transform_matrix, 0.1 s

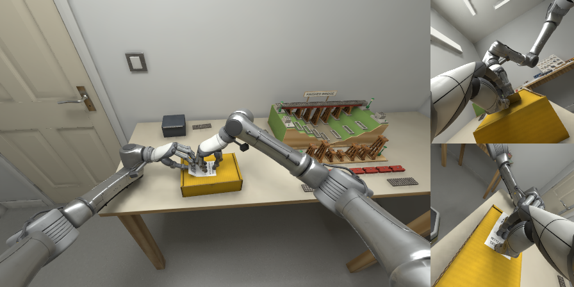R 613 10 937, 0 2 -100, -11 99 2, 19, tips 15 31 135, 25 67 136, 7 67 136, -11 65 131. L 614 86 953, -11 -82 -57, -5 57 -82, 16, tips 16 -34 134, 25 -66 135, 7 -66 135, -11 -67 131. Base. Camera 140 -1 1479, 75 -2 -66, -2 -100 0
right matrix: -0.994 -0.112 0.002 0.613 -0.112 0.993 0.023 0.010 -0.005 0.023 -1.000 0.937; gripper: 0.019; thumb: 0.015 0.031 0.135; index: 0.025 0.067 0.136; middle: 0.007 0.067 0.136; ring: -0.011 0.065 0.131
left matrix: -0.993 -0.047 -0.112 0.614 0.065 0.574 -0.816 0.086 0.102 -0.817 -0.567 0.953; gripper: 0.016; thumb: 0.016 -0.034 0.134; index: 0.025 -0.066 0.135; middle: 0.007 -0.066 0.135; ring: -0.011 -0.067 0.131
base: 0.000 0.000 0.000

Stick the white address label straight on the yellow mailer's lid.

right matrix: -0.994 -0.111 0.001 0.614 -0.111 0.993 0.024 0.008 -0.003 0.024 -1.000 0.934; gripper: 0.021; thumb: 0.015 0.030 0.136; index: 0.025 0.065 0.135; middle: 0.007 0.068 0.137
left matrix: -0.993 -0.047 -0.112 0.614 0.065 0.576 -0.815 0.086 0.103 -0.816 -0.569 0.953; thumb: 0.016 -0.034 0.135; index: 0.025 -0.066 0.136; middle: 0.007 -0.067 0.135; ring: -0.011 -0.066 0.132
